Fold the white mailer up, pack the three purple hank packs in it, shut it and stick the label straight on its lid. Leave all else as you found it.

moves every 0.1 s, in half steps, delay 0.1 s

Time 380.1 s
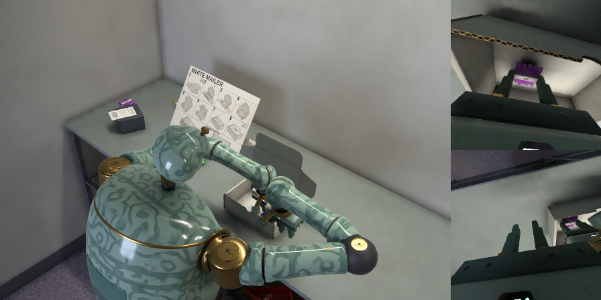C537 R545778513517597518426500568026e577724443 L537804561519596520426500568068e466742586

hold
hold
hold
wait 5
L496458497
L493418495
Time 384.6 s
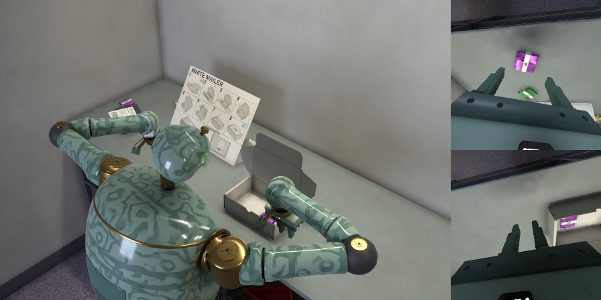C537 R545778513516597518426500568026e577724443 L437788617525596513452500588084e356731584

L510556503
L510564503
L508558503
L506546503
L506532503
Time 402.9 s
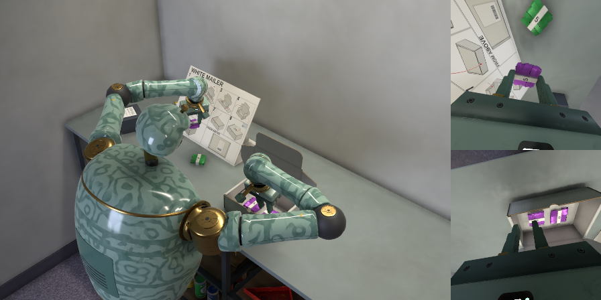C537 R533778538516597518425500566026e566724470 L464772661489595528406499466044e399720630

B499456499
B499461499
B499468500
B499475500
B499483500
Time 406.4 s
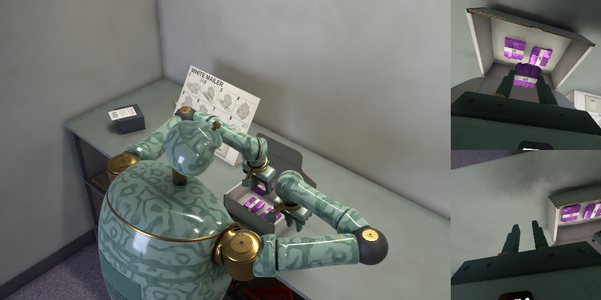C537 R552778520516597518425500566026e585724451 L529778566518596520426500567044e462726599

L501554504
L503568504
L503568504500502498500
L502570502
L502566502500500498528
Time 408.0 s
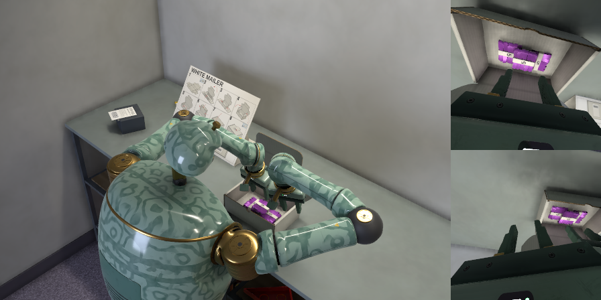C537 R550764531524595520406517530036e582713466 L525781569518597519427500568052e455728603

R485434554491446477500 L403504562491500509500e399508542
R485432554491446477503 L403512562491500509500e396514534
R485432552491444477500 L435512539
R485430552493444477503
R487432552493444477500 L496502501
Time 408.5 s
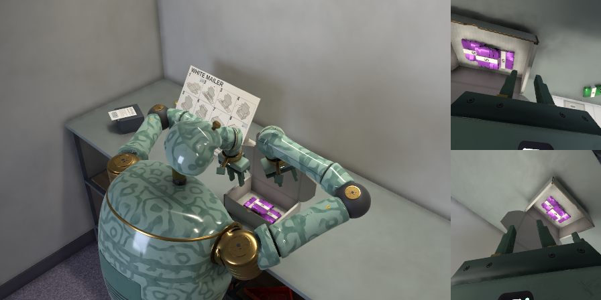C537 R546746546531592526409536479046e576706479 L505782582513598513427501568036e435730610

R487434554493446477503e476496548
R487438556491448481500
R493448555488454485500
R511468555485468496500
R528490555483480506500 L500498498498500500500
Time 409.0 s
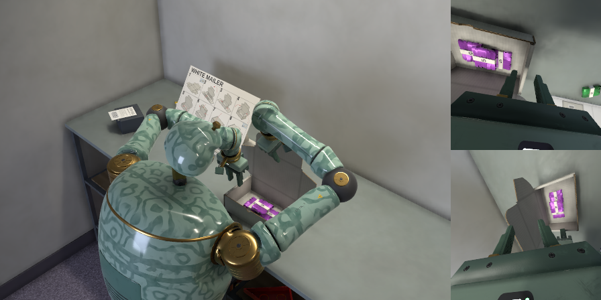C537 R544731560531590532435544438049e570705491 L505783582512598513426500568036e435730610

R542506557480490515500
R546514554478498519500
R529512534486502514500
hold
hold
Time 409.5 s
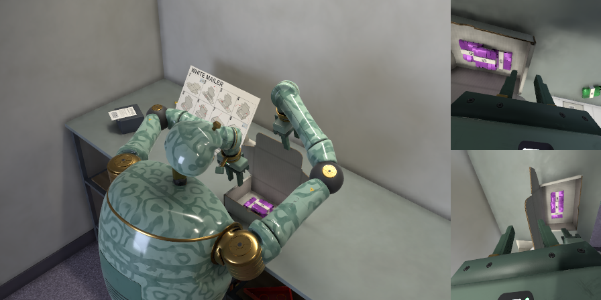C537 R553732572517597519435525428049e565709499 L505783582512599512426500568036e435730610

hold
L500500500
hold
R500500498 L500500500
hold
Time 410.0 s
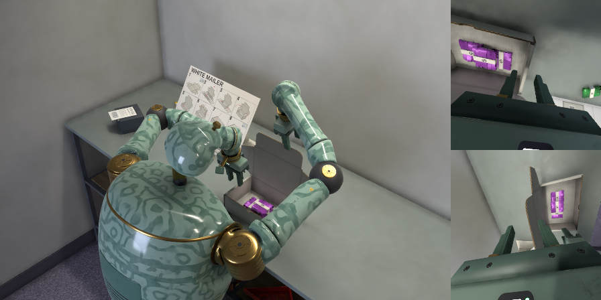C537 R553733572518597519435526429049e565709499 L505783582512599512426500568036e435731610

hold
hold
R500514498496500503492 L500516498500500500496
R500528498493498507484 L500534498500500500492
R500536498489498510500e501528510 L500542498
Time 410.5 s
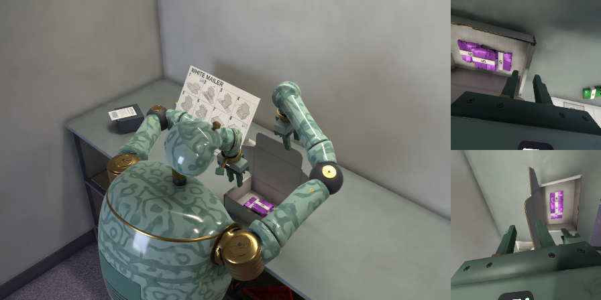C537 R553736572515597517434523428033e566710499 L505786582512599512426500568028e436733610

R500536498489500510491e500526512 L500540498502498500496
R497536496491500507500e501520508 L500540498
R499532496491500507476 L499538496500500500476
R500520498 L500522498
hold
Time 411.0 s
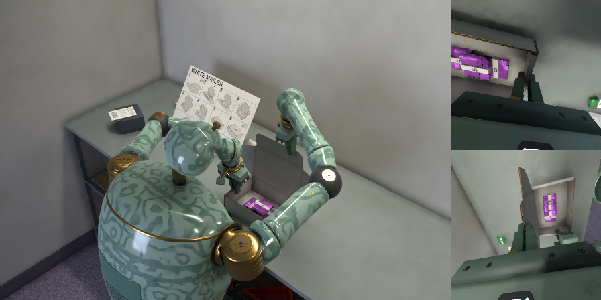C537 R553743571508599509433513427002e566715501 L506794582512598513426500567009e436738610

L498514498
R502510502504500497500
R502514500520498481500 L498518498
R500516498538498467500 L498522498
R500520498549498457500
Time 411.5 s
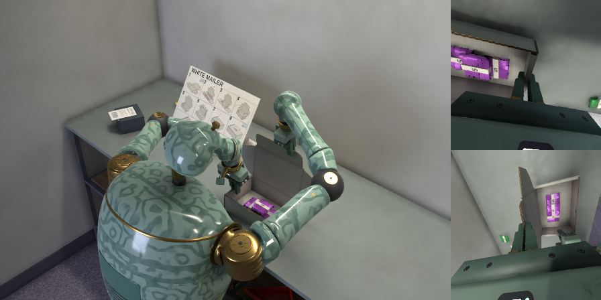C537 R552743570521595522436530430002e569718498 L506794582512598513426500567009e436738610

R502524500551498457500e530562472
R502526502549498457500e525570476
R502526502547498459500
R504526503547498459500
R505526505547498459500
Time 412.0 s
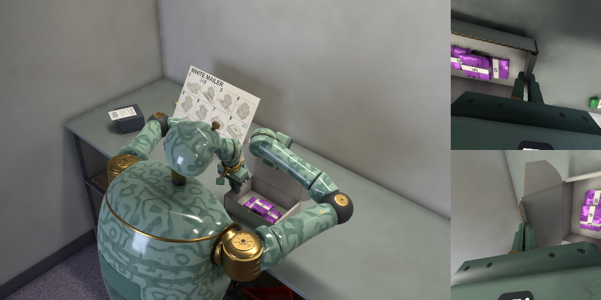C537 R553748570554560559460580455002e575734492 L506794582512598513426500567008e436738610

R505528505549500459500
R507528507549500459500
R509528509547500461500
R509526509544500464500e497530492
R507516505529500476500
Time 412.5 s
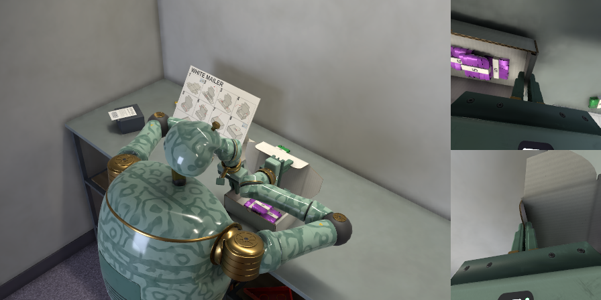C537 R554755572566511574492599492002e575747488 L506794582512598513426500567008e436738610

R504506503 L498522498
hold
hold
R502500502502500500524
hold
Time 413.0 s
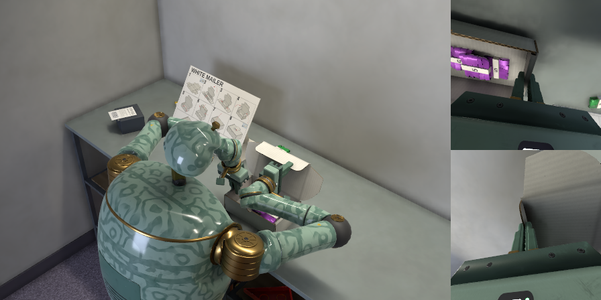C537 R554756572567500574500600500013e575749488 L506794582512598513426500567008e436738610

hold
hold
R492490489489500512504
R475472463470498528500e501502496
R466456440455492542505e503498496
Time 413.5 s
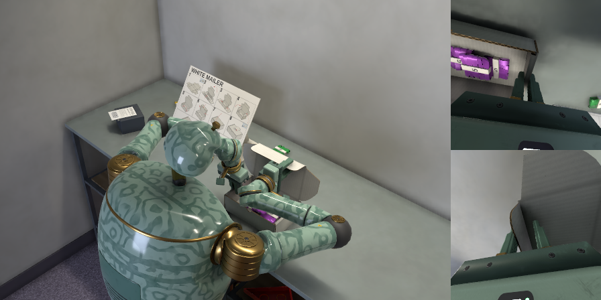C537 R552754569566513574490599491030e575750487 L506794582512598513426500567008e436738610

R469452432452486547500e511478490
R483458432454480551507e524456470
R501468433461476554500e534456439
R523486434468474559507e538494406
R552506438476474564500e529540383
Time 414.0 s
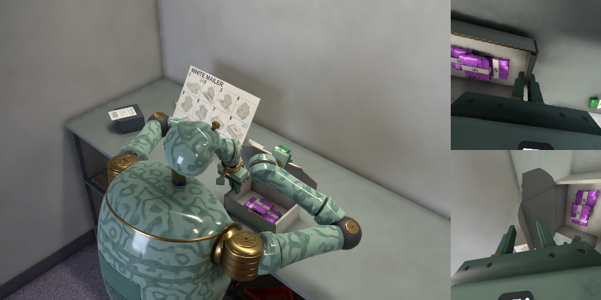C537 R549745551532565569453574452050e581744475 L506794582512598513426500567008e436738610

R573520444483474567508e514566377
R584526446487476566500e501564385
R583526456488478564505e494548410
R577528475492484560500e491534449
R569534503495490551503
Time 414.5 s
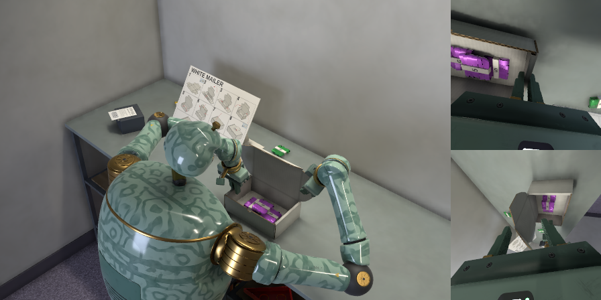C537 R568750538475574563432533434063e582757450 L506794582512598513426500567008e436738610

R559540532495498541500
R552544554496504533503
R547546564498508531500
R547546566498510531503
R548546568498510531500
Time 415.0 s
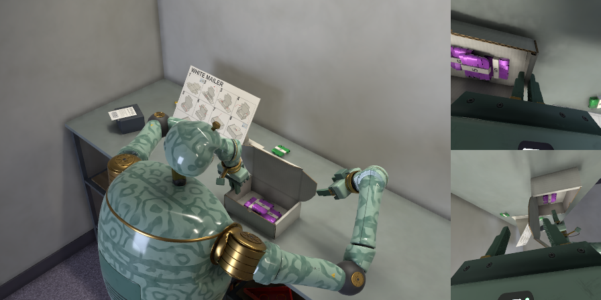C537 R583762550453562563424507436072e579763460 L506794582512598514426500567009e436738610

R538538555497508523500
R518520532497504510500
hold
R499500504
hold
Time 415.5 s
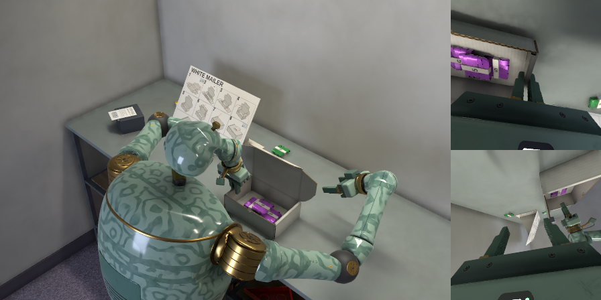C537 R587767557448557564421498438072e578763468 L506794582512598514426500567009e436738610

hold
hold
R501500504
hold
hold
hold
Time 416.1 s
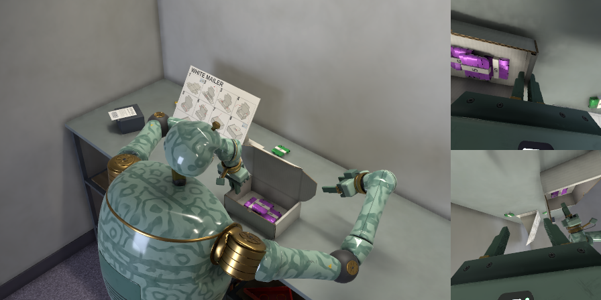C537 R587767557449558564421498438072e578763468 L506794582512598514426500567009e436738610

R488502518498500502500
R472502528497498504500
R459502512497492504500
R451502484498486502500e495516491
R446502475500482500500
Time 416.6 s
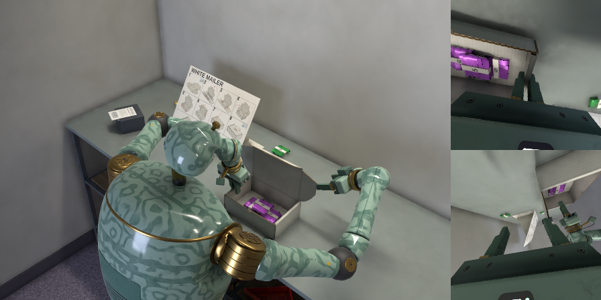C537 R581767560445557561424495436071e577763470 L506794582512598514426500567008e436738610

R439500484500480500500
R437498498500482500500
R437498511500488500500
R440500520500494502500
R443502528
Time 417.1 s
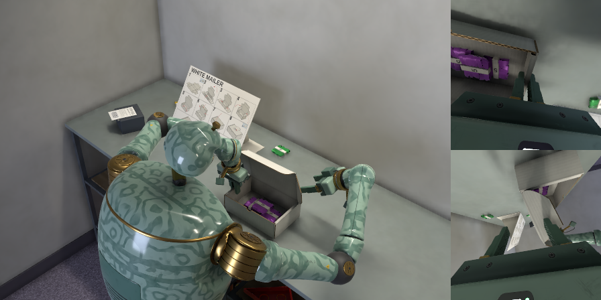C537 R564766558438558553434496425071e575767470 L506794582513598513426501567009e435738610

R454502536
R463500541500500500460
R477500541500500500460
R489500536500502500460
R494502519500502500463
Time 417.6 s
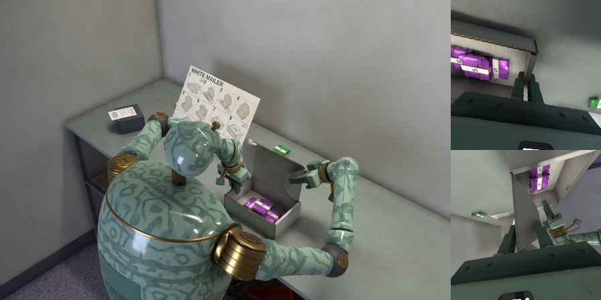C537 R556766567437557552434496425032e573768476 L506794582512598514426500567009e436738610

R495502505 L498522498498500502517
R498502498
hold
L500498500
hold
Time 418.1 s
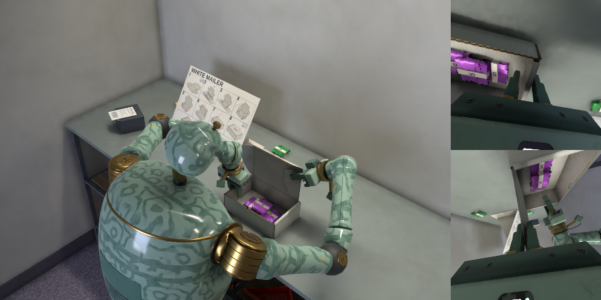C537 R555766568437557552434496425007e572768478 L506797582511599513426500567026e436740610

hold
L500492500500502498500
L496454503497506490500
L493416509492512483508
L483416521489530477500
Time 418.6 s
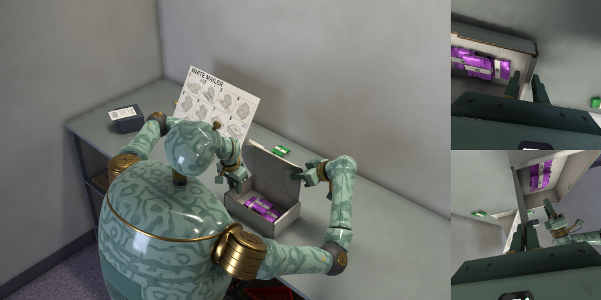C537 R555766568437557553434496425007e572768478 L505790582516598511428504569029e434738610

L472440534489548475508
L462464546488562473500
L459476552488568469509
L461480554489570467500
L469476555493570465510
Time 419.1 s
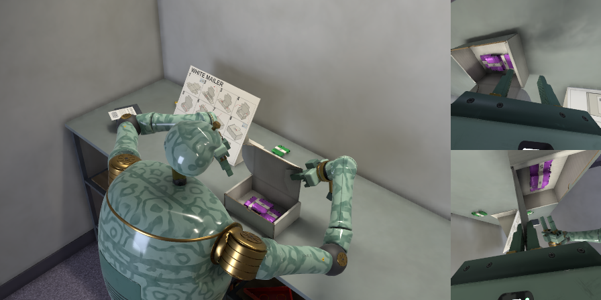C537 R555766568437557553434496425007e572768478 L496777594541590483479527594051e403742610

L483470555496570458500
L500466557498566454508
L516466556500556454500
L532470556504546455500
L554478557507532461500
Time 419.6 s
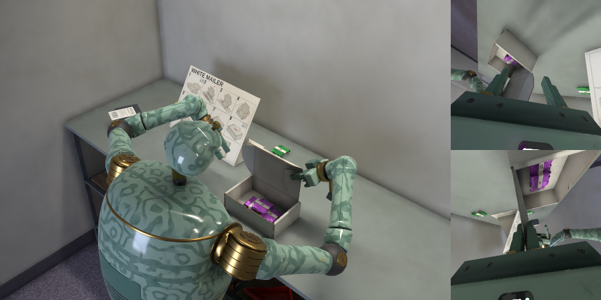C537 R555766568437557553434496425007e572768478 L496769608555572457537526589069e399746608

L570486557510518466503
L582492557512508470500
L582494554512502472500
L555498533508500483500
L522500511
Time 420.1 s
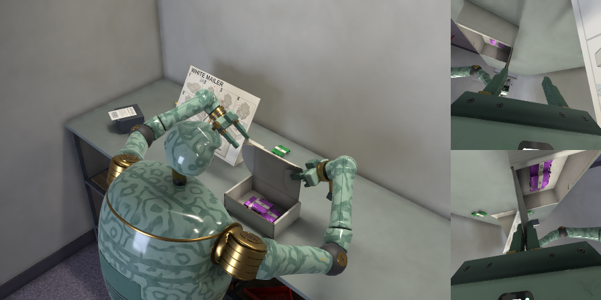C537 R555766568437557553434495425007e572768478 L515766623568557453553506584072e420752609

L504498501504498499500
hold
L500500500
L502500498500500500500
L516498488500504500500
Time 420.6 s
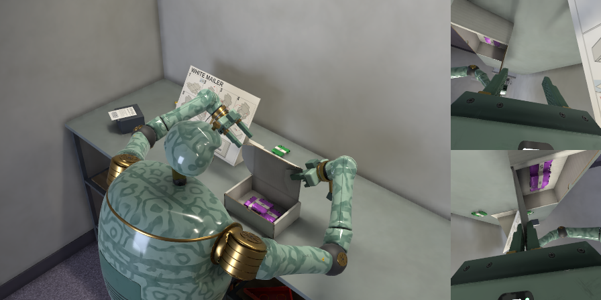C537 R555766568437557553434496425007e572768478 L516766623568557455553504585072e420752609

L529496474502508500500
L515496460502512500500
L489496449500514500500
L482498442500518500500
L491496437500520500500
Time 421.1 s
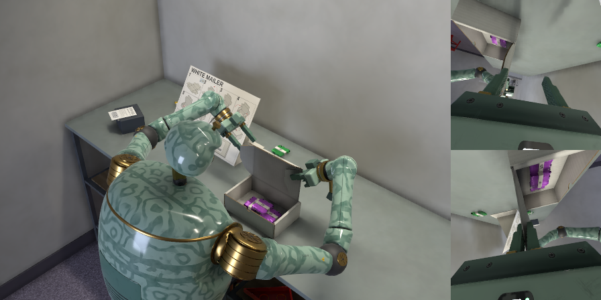C537 R555766568437557552434496425007e572768478 L517765613563558448562503579071e421753609

L505498435498518500500
L515498435498512500500
L524498440
L531498445
L537498457
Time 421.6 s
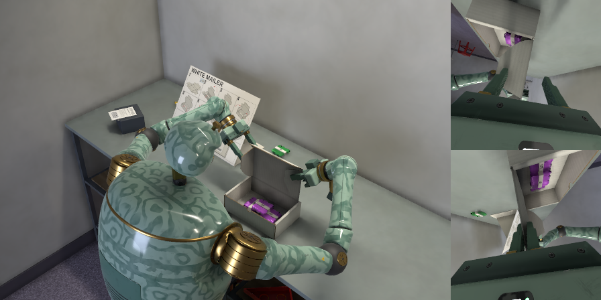C537 R555766568437557552434496425007e572768478 L521765597558558442569504573072e423755608

L542500466500500498460
L542500482500500500460
L535500491500500500460
L517500494500500500466
L501500494
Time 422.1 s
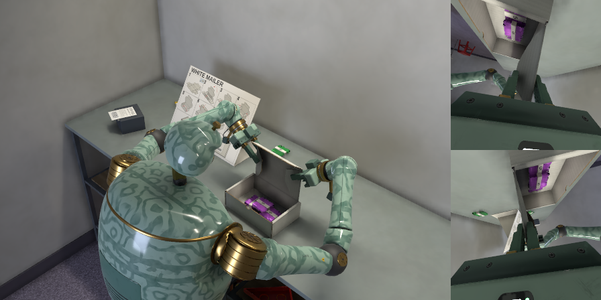C537 R556766568437557553433496426007e572768478 L530765593557558442569504572016e431755607

hold
hold
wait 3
R497500504500504500519 L502498502500498500518
R497498504500508500538 L499498506500498500540
R502496488 L476494515500500500527
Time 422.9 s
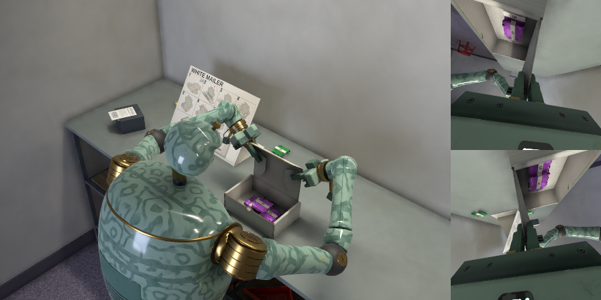C537 R555766568437557553433496426007e572768478 L529765592557558442569504572024e431755607

R512492468500502498518 L449486525500500500508
R521490459e510500468 L440472536506500501500
R529488460 L449456543515500504503
R542494464501500496500 L469430542530498510500
R552498469503500490500 L491408536545498516500
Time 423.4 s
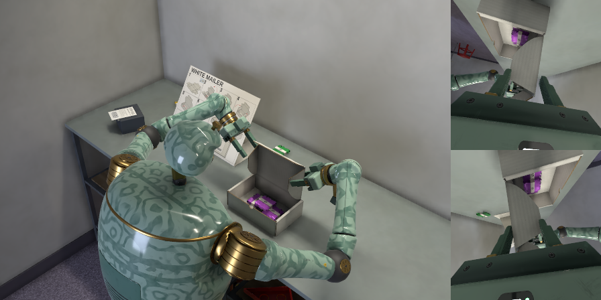C537 R560765561439558555431496428054e575768470 L518758601557563447569500573059e423747610

R554506481500500484500 L514402514554496523500
R556516494498500482500 L531412492555494531500
R550526509494500483500 L550432467551492535500
R541532521490500483500 L564452449546492538503
R530536530486502486500 L573478440539492535500
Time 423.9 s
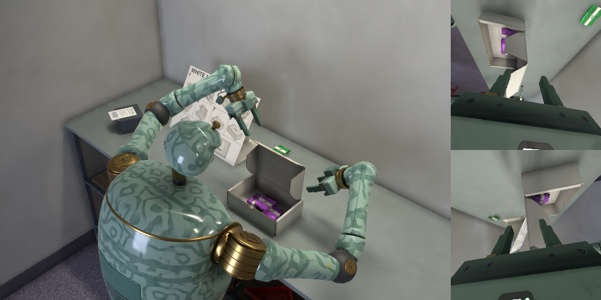C537 R573768558447565554431504427054e577764469 L523738601541589480568484572059e438724609

R523538537484502488500 L574496437533492532503
R521538539482502488500 L576506437528494528500
R519534536485502490500 L571508442524494525500
R511522523491502493500 L545506462516496514500
L516502484
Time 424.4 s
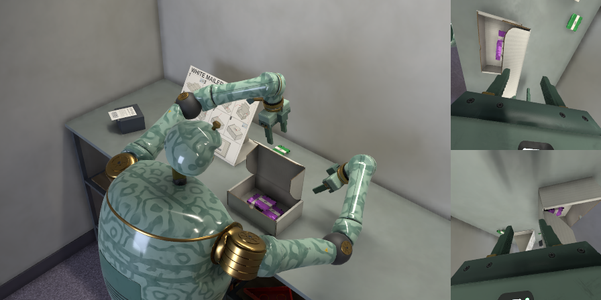C537 R580779567454578543431500427054e574758483 L544736585512599512568483571064e470705586

L500500498
hold
hold
hold
R499498496
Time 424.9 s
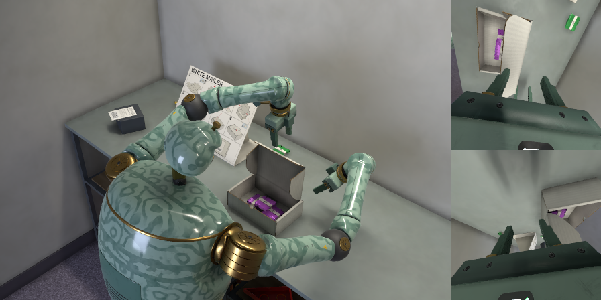C537 R580779568455579543431500428054e574758483 L545736584512598513568482571064e470705586

L500500498
R499498496
hold
hold
hold
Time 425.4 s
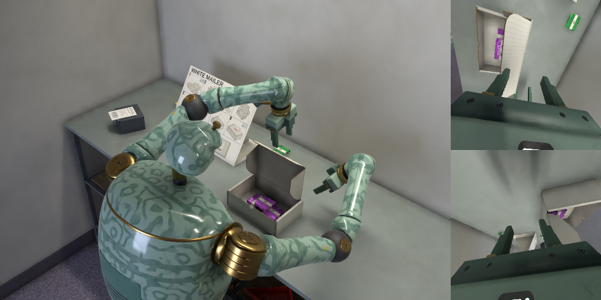C537 R580779567455579543431500428054e575759482 L545736584512598513568482571064e470705586

R480512517496500497500 L498522498500502502500
R462528535493502493500 L497546494498504502500
R454534545490502489500 L491550491
R455534542490502489500 L484538486498500502500
R455530540490502489500 L477532477497500504500
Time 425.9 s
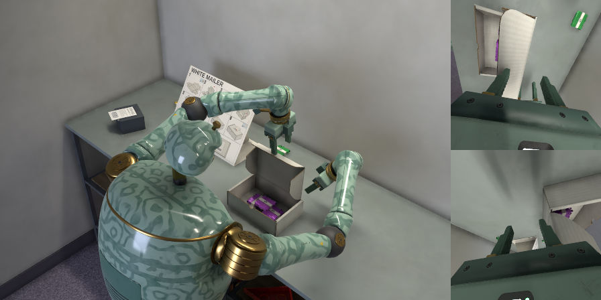C537 R572786575461584538430500428054e570760489 L544745582511599512569484570064e469710589

R453528541493502491500 L474534471495500505500
R449526541493500491500 L469538468493500505500
R449524541490500489500 L465540464493500507500
R452520537493500491500 L463540463493500507500
R458516530495500493500 L463542463493500507500
